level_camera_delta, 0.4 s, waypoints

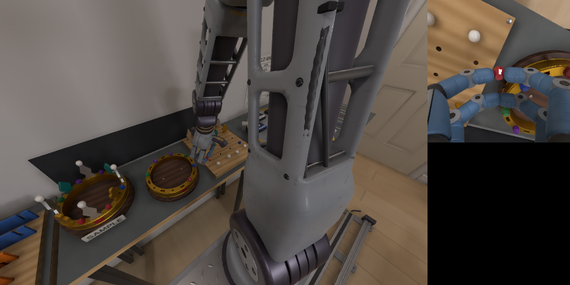R -45 435 412, -9 99 5, -47 0 -88, 10, tips 18 -13 131, 18 14 131, -18 5 130, -18 -5 131. Camera 487, 0 65 76, 100 0 0

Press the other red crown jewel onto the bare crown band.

R406490399499457500490t500506496i500489495m500489494r500511494
